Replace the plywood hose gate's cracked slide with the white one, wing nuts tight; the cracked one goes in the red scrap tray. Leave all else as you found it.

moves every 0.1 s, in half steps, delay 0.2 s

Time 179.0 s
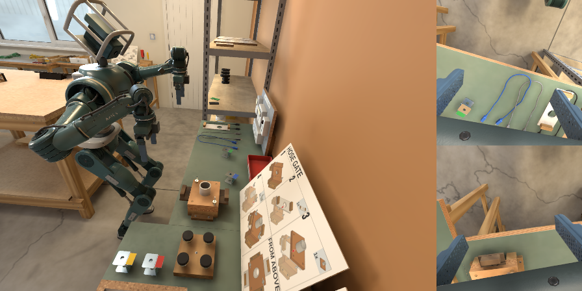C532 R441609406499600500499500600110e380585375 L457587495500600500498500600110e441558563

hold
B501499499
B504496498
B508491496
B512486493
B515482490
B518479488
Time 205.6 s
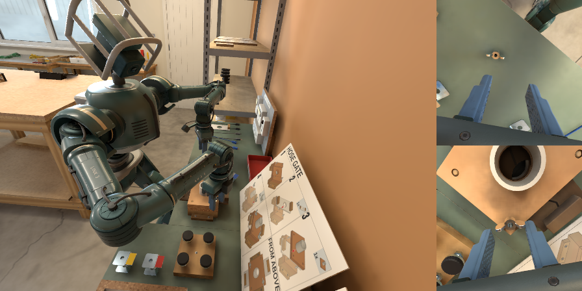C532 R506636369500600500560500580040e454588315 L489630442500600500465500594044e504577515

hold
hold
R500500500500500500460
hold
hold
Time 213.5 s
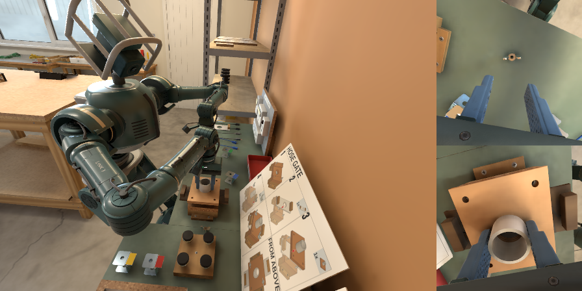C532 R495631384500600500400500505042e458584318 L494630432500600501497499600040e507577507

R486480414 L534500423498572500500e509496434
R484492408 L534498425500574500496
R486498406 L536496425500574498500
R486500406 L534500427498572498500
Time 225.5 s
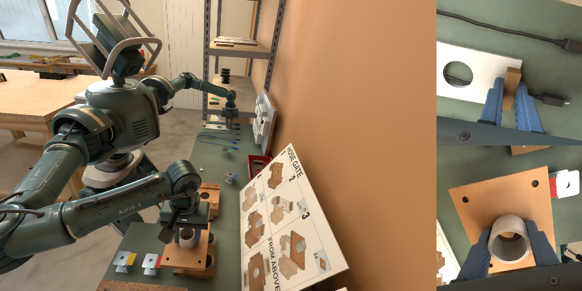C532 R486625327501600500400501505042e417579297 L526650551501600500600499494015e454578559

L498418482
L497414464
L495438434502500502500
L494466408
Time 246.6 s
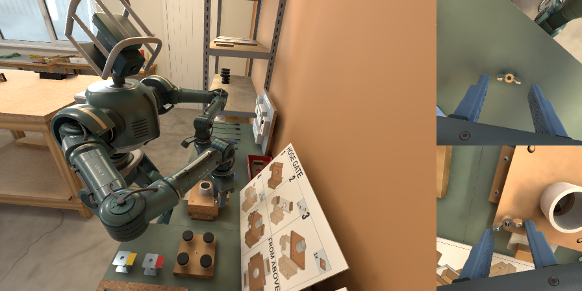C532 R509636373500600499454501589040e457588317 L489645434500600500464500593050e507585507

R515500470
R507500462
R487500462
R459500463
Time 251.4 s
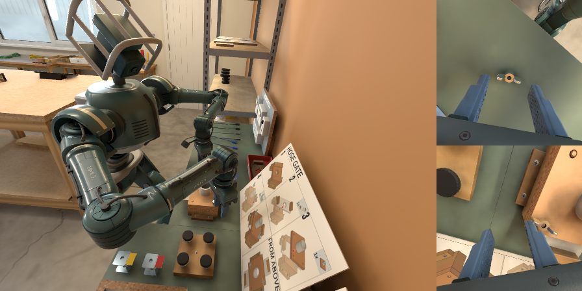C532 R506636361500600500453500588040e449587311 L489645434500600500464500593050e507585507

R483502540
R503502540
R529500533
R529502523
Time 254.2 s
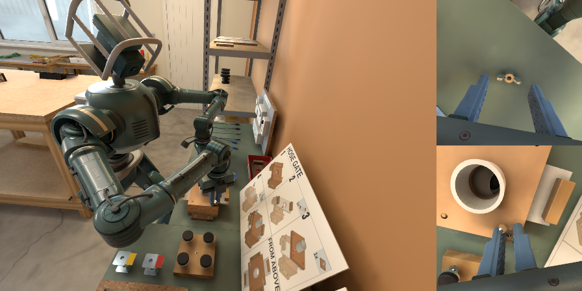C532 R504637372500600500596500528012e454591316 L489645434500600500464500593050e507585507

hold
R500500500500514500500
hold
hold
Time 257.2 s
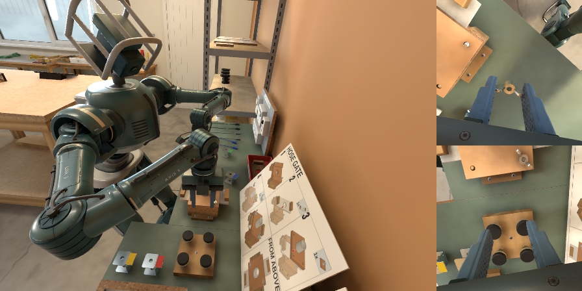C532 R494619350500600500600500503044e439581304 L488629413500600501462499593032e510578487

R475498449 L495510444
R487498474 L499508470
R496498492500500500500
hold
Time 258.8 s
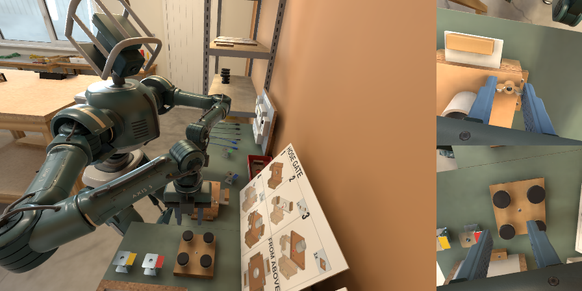C532 R487618336500600500600500503044e424580299 L486636398500600501532499595032e509580469

L500502500500606500500e500492498
Re496496498 L500502500500598500500
L502502500500562498500
L502502500500522500500
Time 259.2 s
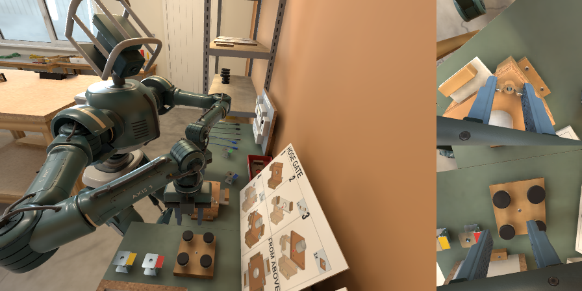C532 R487618336500600500600500503044e424580299 L486636398501600500590499544032e509579469

hold
hold
L502502500500500500515
L502502500500500498508
L500502500
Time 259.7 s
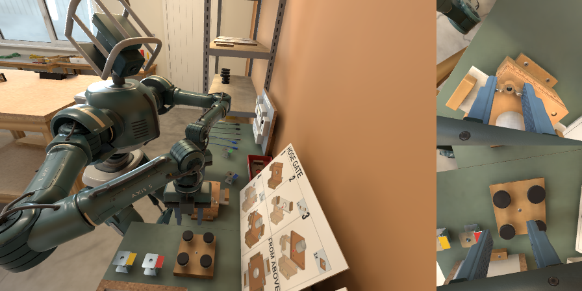C532 R487618336500600500600500503044e423580299 L486636397501600500594499535032e509579469

R500500500
L500500498
L504498486500500502500
L507496476
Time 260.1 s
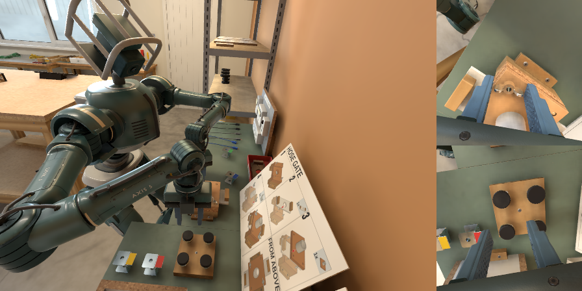C532 R487618336500600500600500503044e424580299 L487636397501600500594499535040e509579469

L499498472
L487500474
L478500480
L472500485
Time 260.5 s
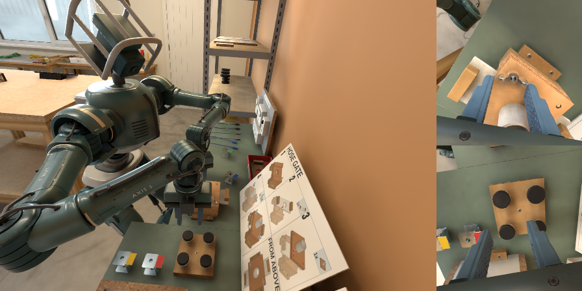C532 R487618336500600500600500503044e424580299 L487636393500600500594499535040e508579465

L464500493
L460500505
L465500531
L477500553
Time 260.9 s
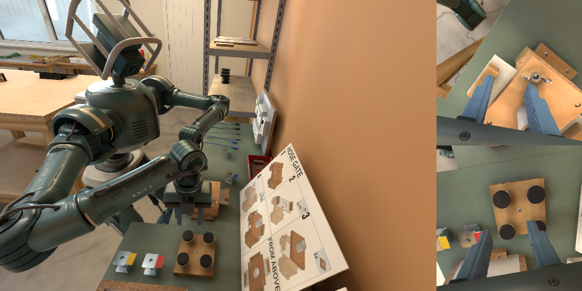C532 R487618336500600500600500503044e424580299 L480636390501600500594499535040e506579460

L499500554
L519500538
L536500519
L542500501
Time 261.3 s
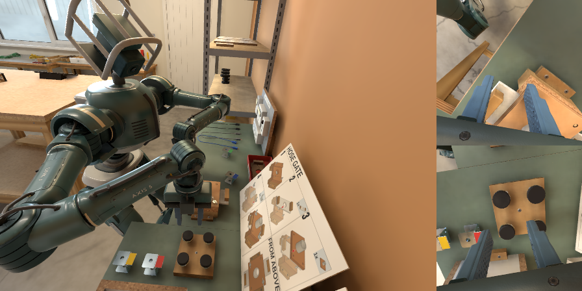C532 R487618336500600500600500503044e423580299 L477636399501600500594499535039e509580468

L541500471
L527500445
L503500444
L479500462
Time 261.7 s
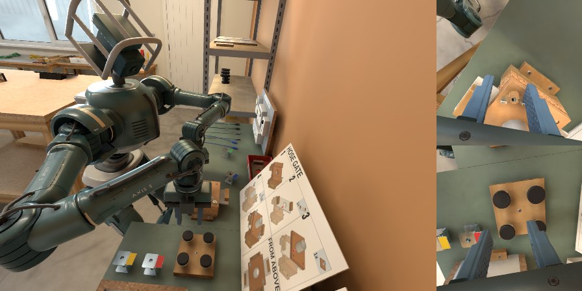C532 R487618336500600500600500503044e423580299 L484636399500600500594500535040e509580469

L464500481
L460500499
L461500529500500500500
L471500555e511492536
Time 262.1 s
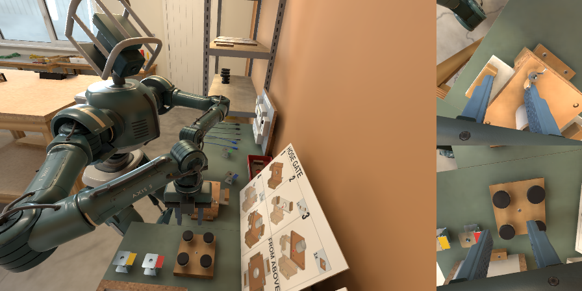C532 R487618336500600500600500503044e424580299 L481636390501600500594499535040e506580460

L497500556
L521500538
L538500517
L542500501
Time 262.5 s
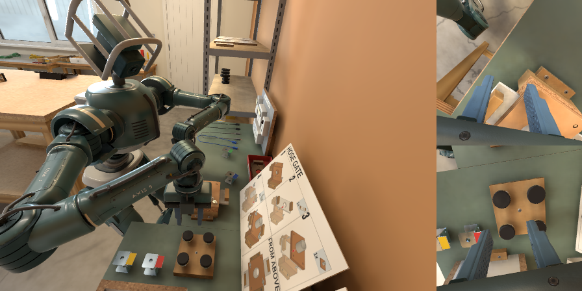C532 R487618336500600500600500503044e424580299 L477636399501600500594499535039e509579468

L539500471
L527500445
L503500444
L479500464
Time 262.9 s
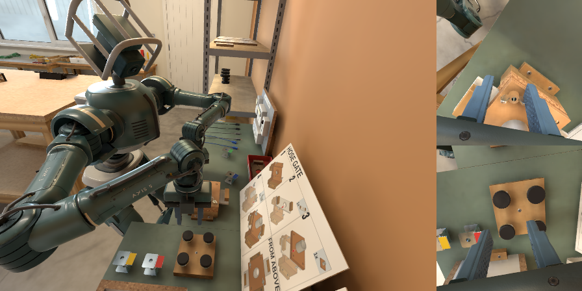C532 R487618336500600500600500503044e424580299 L484636399500600501594500535040e509579469

L464500483
L458500499
L459500529
L469500553
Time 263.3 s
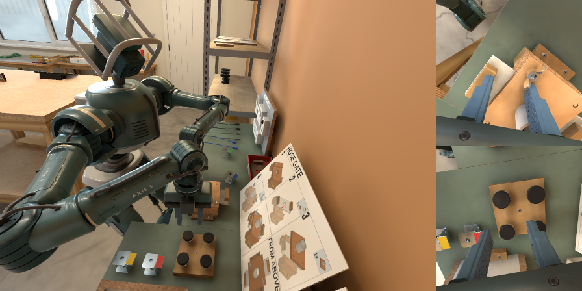C532 R487618336500600500600500503044e424580299 L482636390501600501593499536040e506580460

L485500544
hold
L500500502
hold
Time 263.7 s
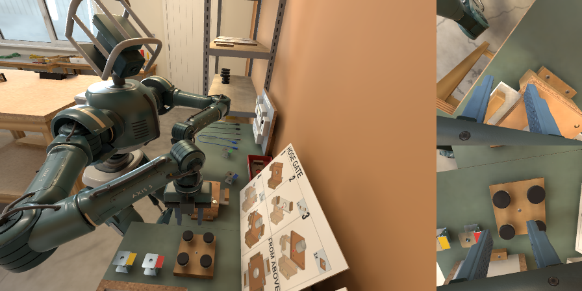C532 R487618336500600500600500503044e424580299 L475636398501600500594499535040e508580465

L502500502
L514500512
L527500523
L540500517
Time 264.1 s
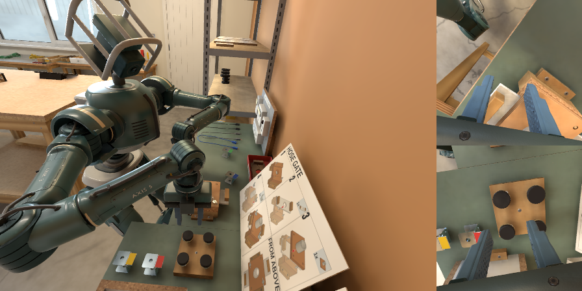C532 R487618336500600500600500503044e424580299 L475636398501600500594499535039e508580465

L542500501e504490516
L539500471
L527500445
L505500444
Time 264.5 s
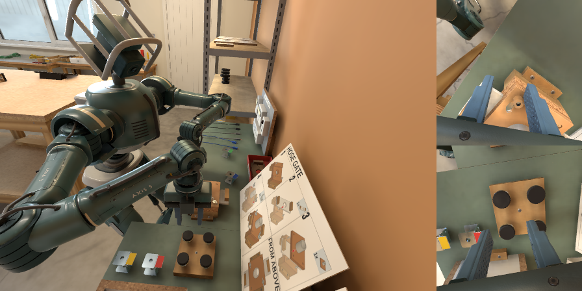C532 R487618336500600500600500503044e424580299 L483636400500600500594500535039e509579469

L479500462
L462498483
L458498501
L461500529
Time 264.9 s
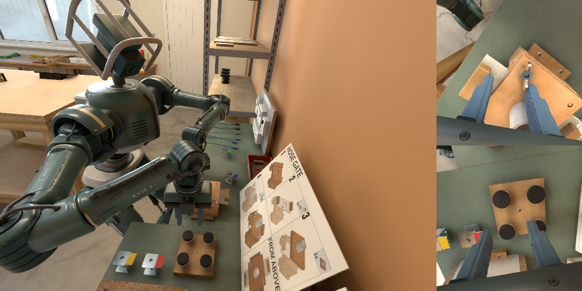C532 R487618336500600500600500503044e424580299 L484636391501600501594499535040e507579461

L473500555
L497500556
L519500538
L536502517
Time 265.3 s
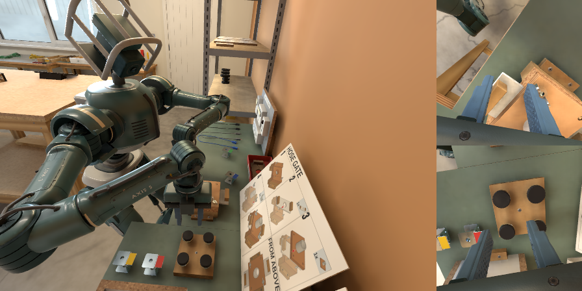C532 R487618336500600500600500503044e423580299 L476636397501600500594499535040e508580466

L542502503
L534500481
L523500463
L517502476
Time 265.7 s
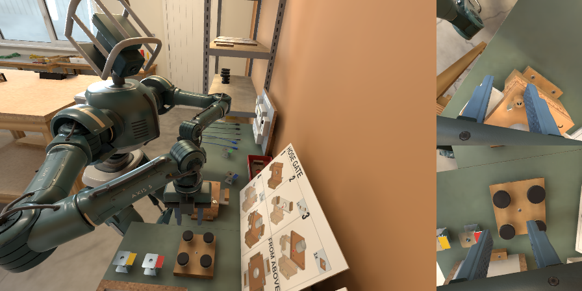C532 R487618336500600500600500503044e423580299 L483636400500600500594500535039e509580469

L516506502
L510504512
L504502506
L500500500
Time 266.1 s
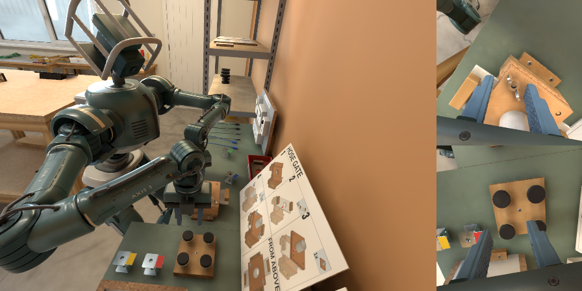C532 R487618336500600500600500503044e424580299 L486637397500600501593499535040e509580469

L500500500500500500460
hold
hold
hold
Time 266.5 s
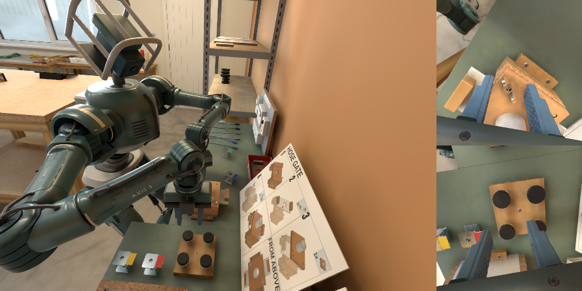C532 R487618336500600500600500503044e423580299 L486637398500600501594499535032e509580469

hold
hold
L500500500500506500500
L500500500500540500500e500494500
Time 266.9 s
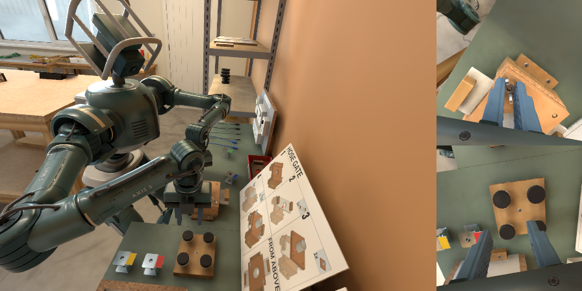C532 R487618336500600500600500503044e423580299 L486637398500600500594499535012e509580469

L500500500500576500500
L502500500500594500500
L502500500500596500500
L502500500500596498500e500496500
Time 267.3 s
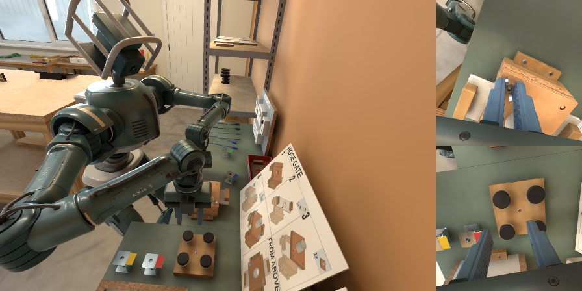C532 R487618336500600500600500503044e423579299 L486637398500600500600500507012e509580469

L502500500498596498500
L502500500498598498500
L502500500500598498500
L502500500500600498500e502490502
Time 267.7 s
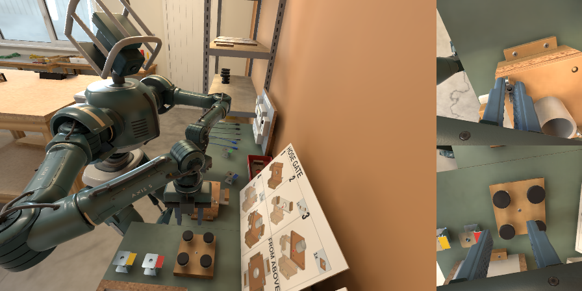C532 R487618336500600500600500503044e423579299 L486637398500600500580500440012e509579469

L502500500500598498500
L502500500500586498500
L502500500498570498500
L502500500498544498500
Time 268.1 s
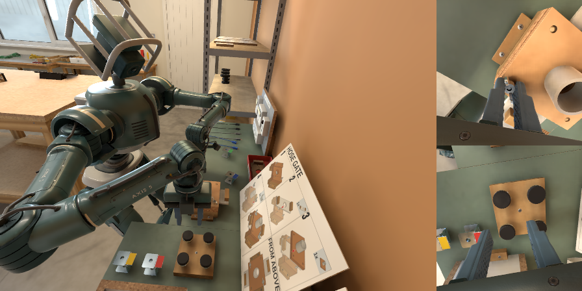C532 R487618336500600500600500503044e424580299 L486637398500600500516500401012e509579469

hold
L500500500500510500500
hold
hold
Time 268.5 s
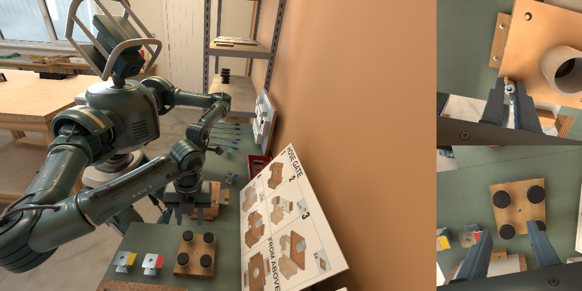C532 R487618336500600500600500503044e424580299 L486637398500600499494499400013e509579469

L502500500500508500531
hold
hold
hold
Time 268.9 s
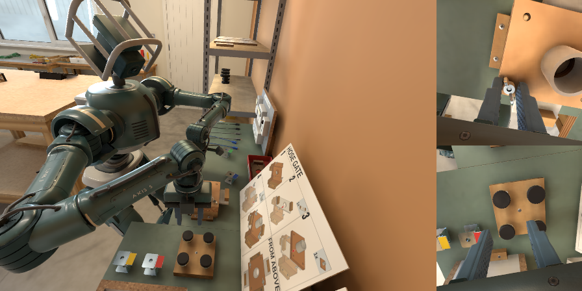C532 R487618336500600500600500503044e424580299 L487637398500600500492500400028e509579469

hold
hold
L498496500
L498478500
L500456504
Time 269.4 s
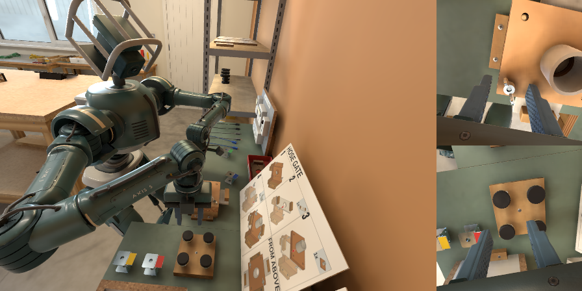C532 R487618336500600500600500503044e424580299 L487637398500600500491500400044e509579469

L500440520
L499436542
L497454566e507468564
L496476584e504480578
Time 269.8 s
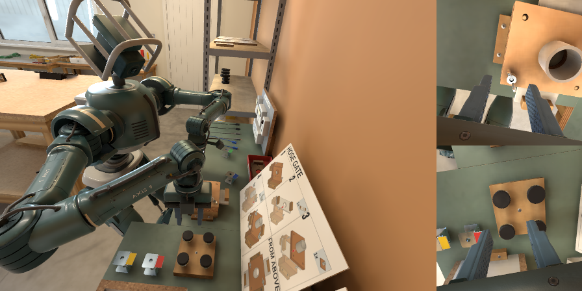C532 R487618336500600500600500503044e424580299 L486626401500600499490499400044e509573474

L494492592500500500500
L496498592
L496500592
L496502590
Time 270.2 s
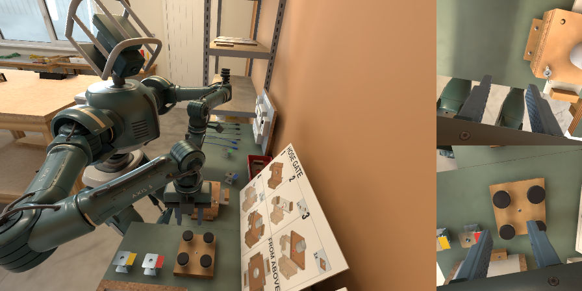C532 R487618336500600500600500503044e424580299 L486621416500600499491499400044e510571487

L496502576
L497500558
L497500532
hold
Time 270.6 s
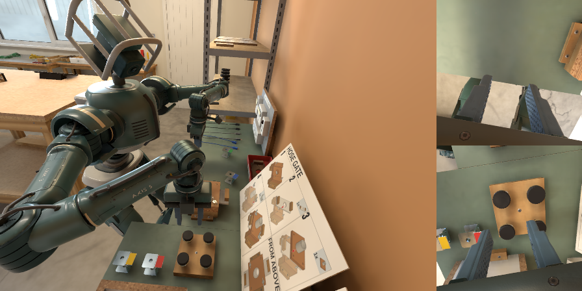C532 R487618336500600500600500503044e424580299 L485621436500600499491499400044e506573510

hold
hold
hold
hold
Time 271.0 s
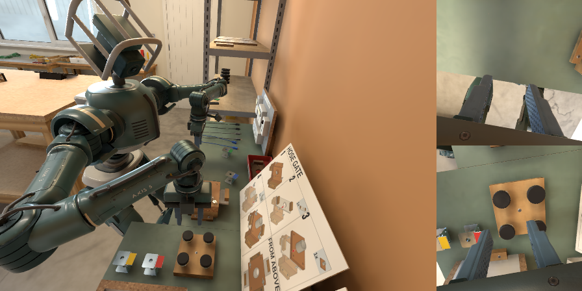C532 R487618336500600500600500503044e424580299 L484621439500600499491499400044e505573511

hold
hold
hold
hold
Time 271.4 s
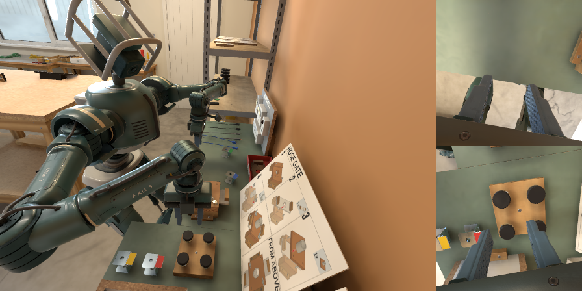C532 R487618336500600500600500503044e424580299 L484621439500600499491499400044e506573511

hold
hold
hold
hold
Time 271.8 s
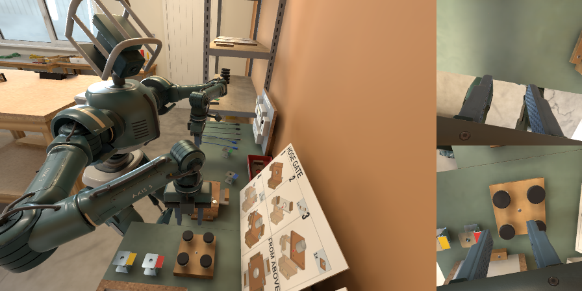C532 R487618336500600500600500503044e424580299 L484621439500600499491499400044e506573511

done
